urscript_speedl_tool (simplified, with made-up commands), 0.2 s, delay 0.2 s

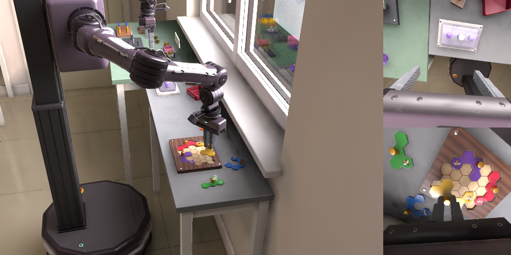R 71 866 1241, 0 100 0, -75 0 66, 12. L -194 702 1860, 0 100 0, 25 0 -97, 110. Base. Camera 936, 0 54 84, 100 -1 0

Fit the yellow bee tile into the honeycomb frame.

right: speedl(in_tool([0.000, 0.002, 0.001, -0.02, 0.00, 0.04]), a=5)
right: rq_move(254)
left: speedl(in_tool([0.000, 0.000, 0.000, 0.00, 0.00, 0.00]), a=5)
left: rq_move(0)
set_base([0.000, 0.000, 0.00])
